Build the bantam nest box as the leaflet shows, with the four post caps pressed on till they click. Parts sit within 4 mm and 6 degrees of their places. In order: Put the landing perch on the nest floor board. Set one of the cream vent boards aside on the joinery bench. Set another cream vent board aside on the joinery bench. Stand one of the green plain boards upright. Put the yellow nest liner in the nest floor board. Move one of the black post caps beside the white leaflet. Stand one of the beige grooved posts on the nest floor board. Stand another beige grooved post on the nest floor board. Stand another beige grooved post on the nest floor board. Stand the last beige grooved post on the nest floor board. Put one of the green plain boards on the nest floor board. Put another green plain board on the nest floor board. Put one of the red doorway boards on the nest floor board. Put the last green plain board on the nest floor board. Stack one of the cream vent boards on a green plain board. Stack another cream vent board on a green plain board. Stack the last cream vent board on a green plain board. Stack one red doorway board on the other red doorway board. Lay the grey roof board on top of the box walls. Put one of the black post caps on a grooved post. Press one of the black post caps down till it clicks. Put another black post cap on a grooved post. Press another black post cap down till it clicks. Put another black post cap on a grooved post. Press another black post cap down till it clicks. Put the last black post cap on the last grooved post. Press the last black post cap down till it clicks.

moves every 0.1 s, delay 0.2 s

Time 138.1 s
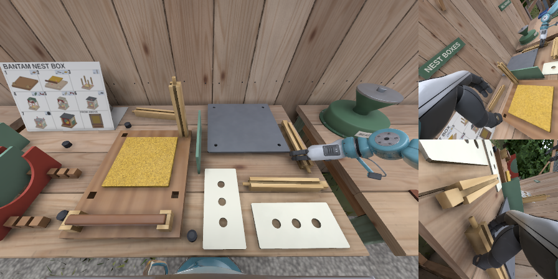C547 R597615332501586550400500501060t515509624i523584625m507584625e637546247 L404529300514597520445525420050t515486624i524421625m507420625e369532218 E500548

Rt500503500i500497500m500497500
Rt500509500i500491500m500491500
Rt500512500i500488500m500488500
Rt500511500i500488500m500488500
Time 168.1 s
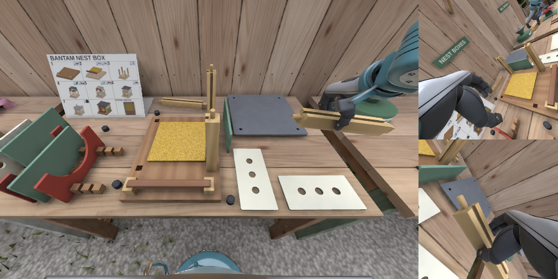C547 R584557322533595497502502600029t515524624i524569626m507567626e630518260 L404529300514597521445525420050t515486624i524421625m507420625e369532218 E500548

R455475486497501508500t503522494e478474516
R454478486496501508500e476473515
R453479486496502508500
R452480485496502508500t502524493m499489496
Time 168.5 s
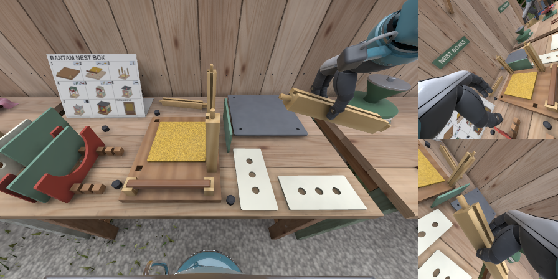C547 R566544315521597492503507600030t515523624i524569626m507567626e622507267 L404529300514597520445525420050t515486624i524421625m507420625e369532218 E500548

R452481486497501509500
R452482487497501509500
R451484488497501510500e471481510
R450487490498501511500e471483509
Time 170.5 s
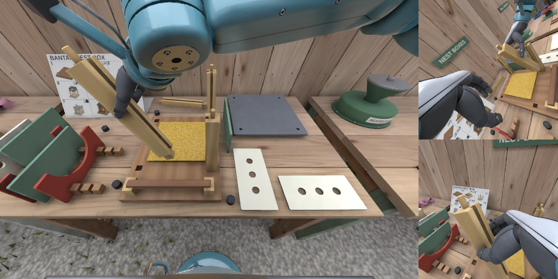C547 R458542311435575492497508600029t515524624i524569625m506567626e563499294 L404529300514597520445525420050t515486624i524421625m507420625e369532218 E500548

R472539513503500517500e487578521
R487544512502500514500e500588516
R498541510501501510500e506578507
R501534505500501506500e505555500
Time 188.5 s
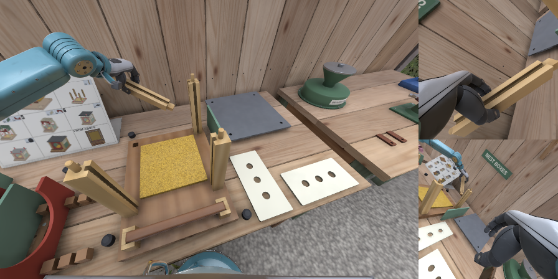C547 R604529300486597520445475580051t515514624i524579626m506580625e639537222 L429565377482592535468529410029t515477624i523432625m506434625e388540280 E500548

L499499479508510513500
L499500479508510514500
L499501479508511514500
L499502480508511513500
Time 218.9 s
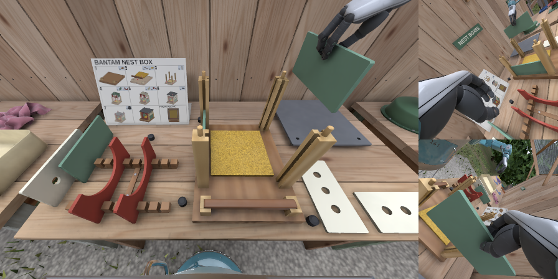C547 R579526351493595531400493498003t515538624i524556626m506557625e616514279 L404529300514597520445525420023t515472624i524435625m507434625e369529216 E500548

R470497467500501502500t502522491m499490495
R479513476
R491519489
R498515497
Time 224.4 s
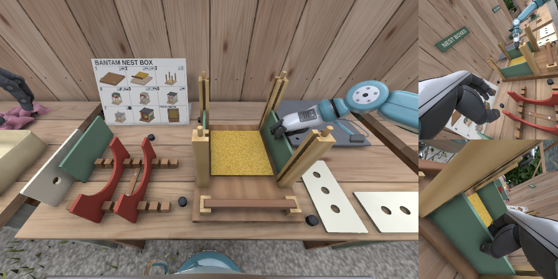C547 R566590337492594532400491499008t514535624i523558626m505559625e631539264 L412540304516598510430518431032t515477624i524429625m507429625e368530223 E500548

R504479493500501501500t501493500i500507500m500505500 L527534513493517500500
R509468487499505502500m501504501 L527534512493517501500
R514462482498509503500i501501500 L528534512494518501500
R519461480497513504500 L528535513494518500500
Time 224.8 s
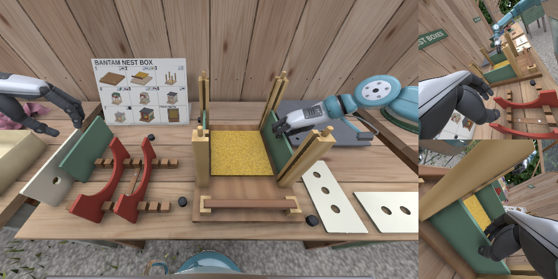C547 R568584334491594532400491501021t515529624i523565626m506565625e632538262 L423555309517598495415512449032t515477624i524429625m507429625e369535238 E500548

R523464479496516505500 L528535513493518500500
R524465478495517506500 L528535513493517501500
R525466478495518507500 L528534512494517501500
R525466478496518506500 L526535511494517501500e523517536
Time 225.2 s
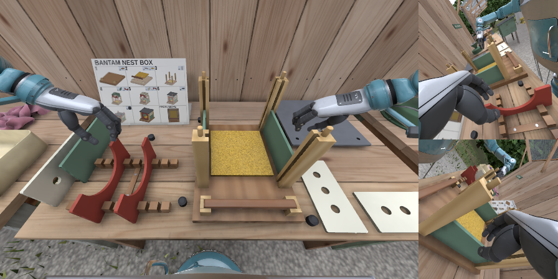C547 R576568326492595529403485521023t515528624i524566626m506566626e637535250 L435569314513597481404508472032t515477624i524429625m507429625e373544256 E500548

R525465478496518506500 L524536508495515500500e523515532
R524465478495517506500 L518531504496511500500
R524465478495517506500 L511524500498506500500
R524465478496518506500 L504514499
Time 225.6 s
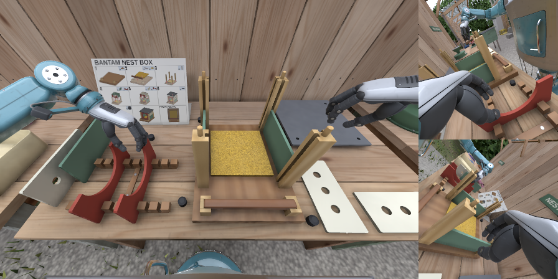C547 R586553316490596526414479546023t515528624i524566626m506566626e639535235 L445584317507595471400506494032t515477624i524429625m507429625e383551271 E500548

R525466478496518506500e501505483
R525467478496517505500e500506488
R523468480496516505500
R518474484496513504500
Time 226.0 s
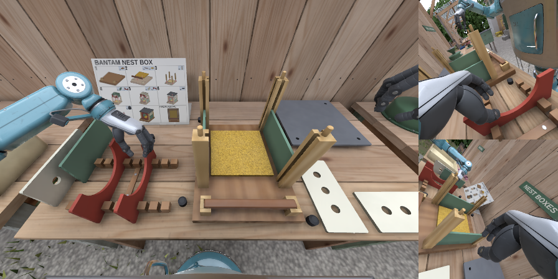C547 R597539307488597523431475568023t515528624i524566626m506566626e640536225 L447589317506595469400506498032t515477624i524429625m507429625e386554274 E500548

R513482488497510503500
R506491494
hold
R500500500500500500500
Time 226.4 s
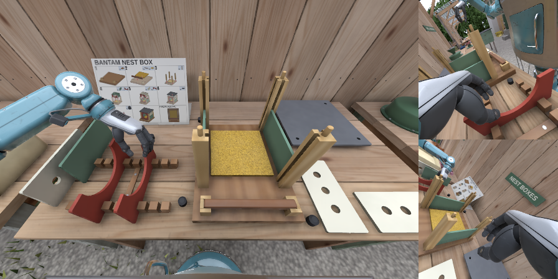C547 R604529300486597521445475580023t515528624i524566626m506566626e640537223 L447589317506595470400506498032t515477624i524429625m507429625e385554274 E500548

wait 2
L500508497
R500500501 L500516494
L500522492
L501523492500501500500
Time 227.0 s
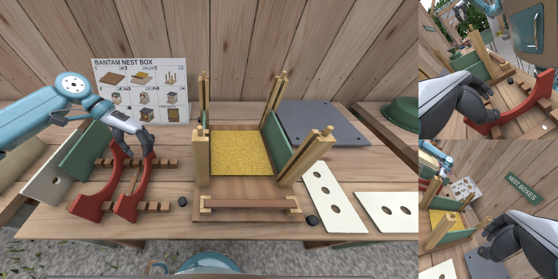C547 R604529300486597521445475580023t515528624i524566626m506566626e639537222 L447590317506595470400506498032t515477624i524429625m507429625e385555273 E500548

L501523492
L500522492
L500520493
L500518494
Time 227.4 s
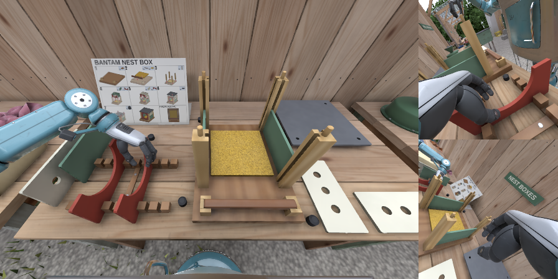C547 R604529300486597521445475580023t515528624i524566626m506566626e639537223 L447599313506595469400506498032t515477624i524429625m507429625e384558270 E500548

L500518495
L500518495
L500517494
L500514495
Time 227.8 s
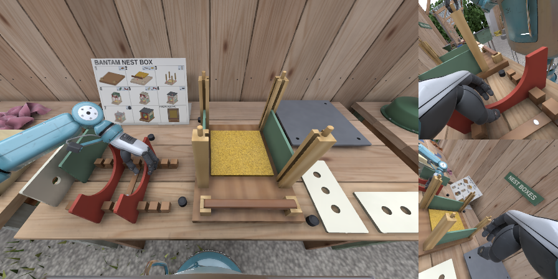C547 R604529300486597521445475580023t515528624i524566626m506566626e639537223 L447607311506595469400506498032t515477624i524429625m507429625e384561268 E500548

L500509497
hold
hold
Lt500497500i500502500m500503500
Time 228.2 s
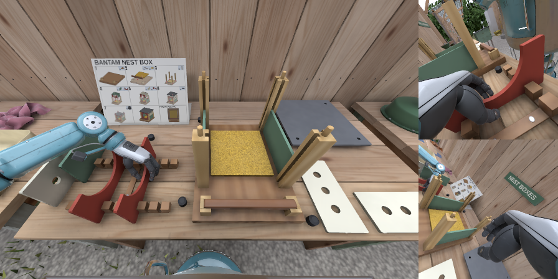C547 R604529300486597521445475580023t515528624i524566626m506566626e639537223 L447613309506595469400506498032t515477624i524429625m507429625e383563267 E500548

Lt500492500i500508500m500509500
Lt500488500i500511500m500512500
Lt500489500i500512500m500511500
Lt500497500i500505500m500506500
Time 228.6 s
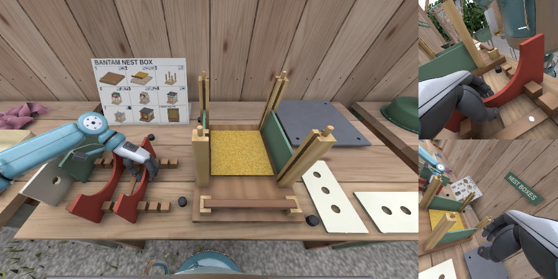C547 R604529300486597521445475580023t515528624i524566626m506566626e639537223 L447613309506595469400506498022t515472624i524434625m507435626e383563267 E500548

Lt500496500i500504500
Lt500495498i499503499m500504498
Lt501484494i499507497m499508496
Lt502477491i498511496m499512494
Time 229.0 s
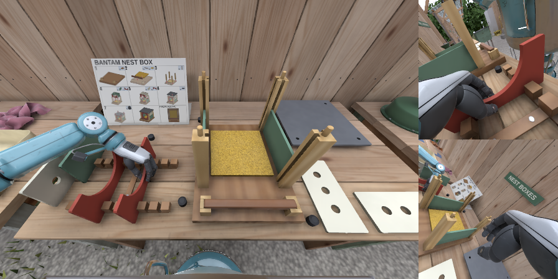C547 R604529300486597521445475580023t515528624i524566626m506566626e639537223 L447613309506595469400506498007t515465625i524442625m507443626e383563267 E500548

Lt503478491i498511496m499512494
L500498500t503478491m499512494
L500493500e499494501
L500486500
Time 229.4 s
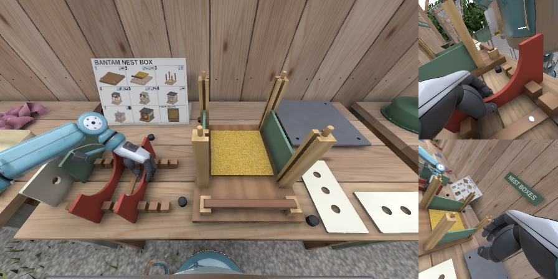C547 R604529300486597521445475580023t515528624i524566626m506566626e639537223 L447613309506595469400506498003t515462624i524444625m507444625e383563266 E500548

L500477500
L500470500
L500464500
L500461500
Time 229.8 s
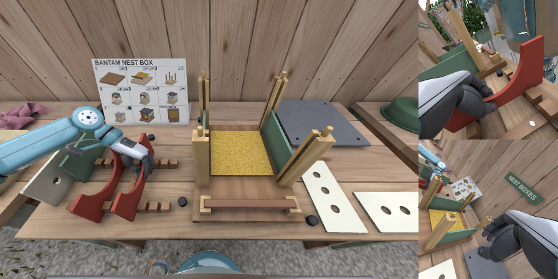C547 R604529300486597521445475580023t515528624i524566626m506566626e639537223 L447606309506595470400506498003t515462624i524444625m507444625e383560267 E500548

L500460500
L500462500499500500500
L500468500
L500476500
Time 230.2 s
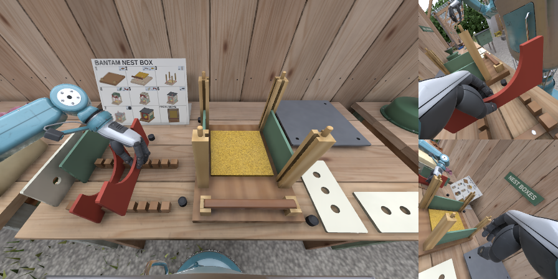C547 R604529300486597521445475580023t515528624i524566626m506566626e639537223 L447590309506595470400506498003t515462624i524444625m507444625e382555268 E500548

L500487500
hold
hold
hold
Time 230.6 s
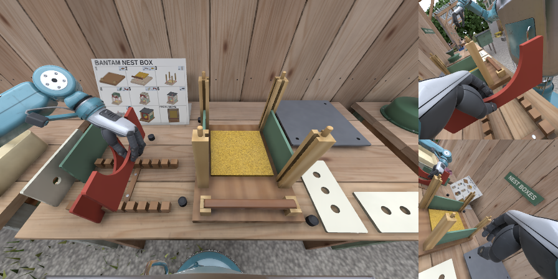C547 R604529300486597521445475580023t515528624i524566626m506566626e639537223 L447582309506595469400506498003t515462624i524444625m507444625e382552269 E500548

L504491500500497500500e498494500
L508480499500494500500e498490501
L513467499500491500500e499488502
L517459499500489499500e500486504
L519454498500487499500
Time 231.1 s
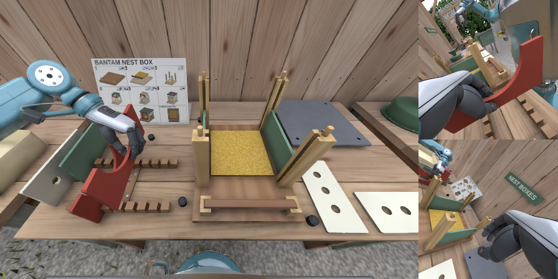C547 R604529300486597521445475580023t515528624i524566626m506566626e640537223 L449578308507595469400506494003t515462624i524444625m507444625e381550269 E500548

L520453498500486499500
L522453498500485499500
L525455497500485499500
L528458497499484499500
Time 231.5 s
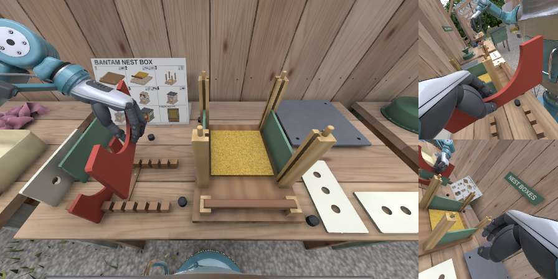C547 R604529300486597521445475580023t515528624i524566626m506566626e640537223 L457559308513595471403506477003t515462624i524444625m507444625e382544271 E500548

L532463497499482499500
L534470497500481499500
L535476497500482499500e514476513
L537483497500482499500
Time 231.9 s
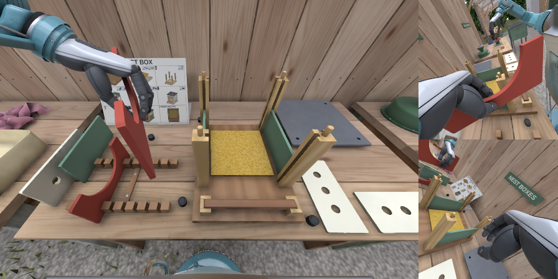C547 R604529300486597521445475580023t515528624i524566626m506566626e640537223 L469542307520595475411507455003t515462624i524444625m507444625e385536277 E500548

L538489497500482499500
L539495496500481499500
L539498496500481499500
L539499496499482499500
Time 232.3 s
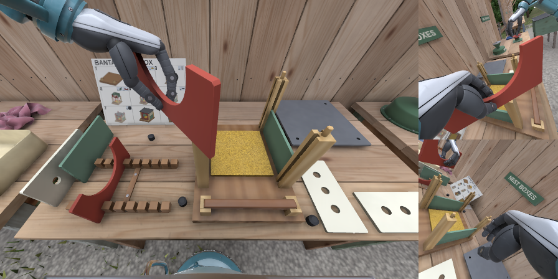C547 R604529300486597521445475580023t515528624i524566626m506566626e639537223 L484535306526595481426507433003t515462624i524444625m507444625e392527283 E500548

L538500497499482499500
L536500497500481499500
L535500497500481499500
L533499496500482498500
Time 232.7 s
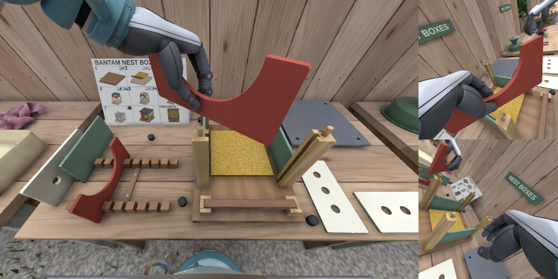C547 R604529300486597521445475580023t515528624i524566626m506566626e639537223 L501534305531594488446507416003t515462624i524444625m507444625e404518290 E500548

L531499497500482498500e540473504
L529500497500481499500e541474502
L528501497500482499500
L526503497500483499500
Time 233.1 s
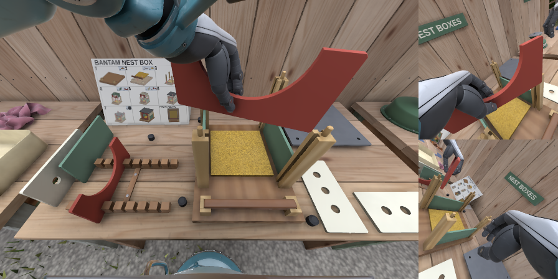C547 R604529300486597521445475580023t515528624i524566626m506566626e639537223 L515534304534594497470508405003t515462624i524444625m507444625e420507294 E500548

L522507498500485499500
L516513498500489500500
L509517499500494500500
L503512500t501478491i498511495m499511495
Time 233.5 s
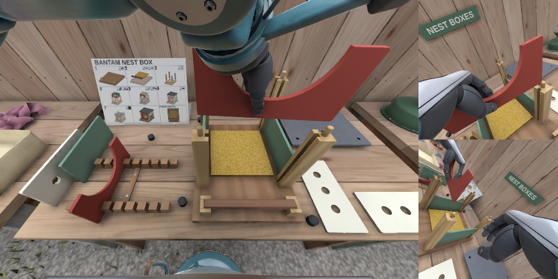C547 R604529300486597521445475580023t515528624i524566626m506566626e639537223 L526535304534594506494508400003t515462624i524444625m507444625e437500294 E500548

hold
hold
L500499499
hold
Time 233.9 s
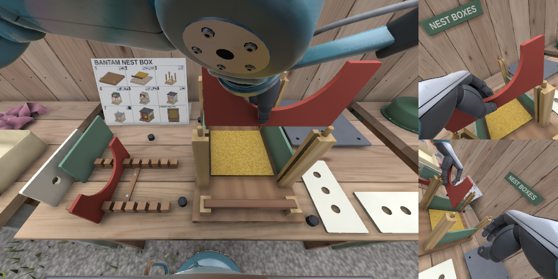C547 R604529300486597521445475580023t515528624i524566626m506566626e640537223 L528540303534594507500508400003t515463624i524444625m507444625e442501295 E500548

hold
L501504501499498501500
L502509501498496503500
L502515501
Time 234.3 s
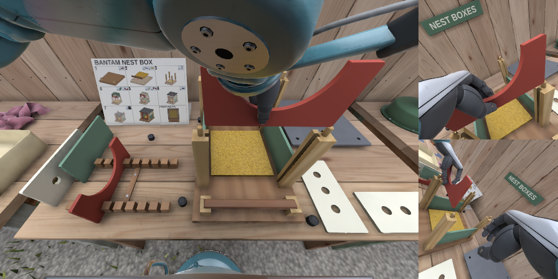C547 R604529300486597521445475580023t515528624i524566626m506566626e639537223 L528540303534594507500508400003t515462624i524444625m507444625e441501295 E500548

L500517501499499501500
L499511500
hold
L500500500
